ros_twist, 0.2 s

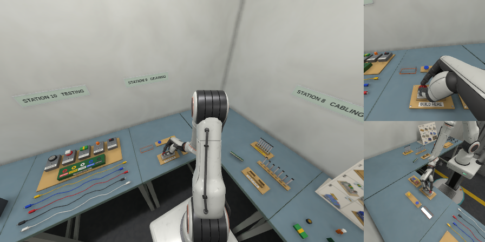R 555 -39 69, 20 62 -76, 96 -28 2, 0, tips 21 51 177, 23 81 179, 9 62 99, -14 58 88, -30 57 79. Camera 16 114 837, 67 -37 -64, -48 -88 0

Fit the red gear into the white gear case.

twist: {linear: {x: 0.002, y: 0.006, z: -0.004}, angular: {x: -0.02, y: -0.03, z: 0.00}}
gripper: {position: 0.000}
thumb: {thumb_x: 0.000, thumb_y: 0.000, thumb_z: 0.000}
index: {index_x: 0.000, index_y: 0.000, index_z: 0.000}
middle: {middle_x: 0.000, middle_y: 0.000, middle_z: 0.000}
ring: {ring_x: 0.000, ring_y: 0.000, ring_z: 0.000}
little: {little_x: 0.000, little_y: 0.000, little_z: 0.000}
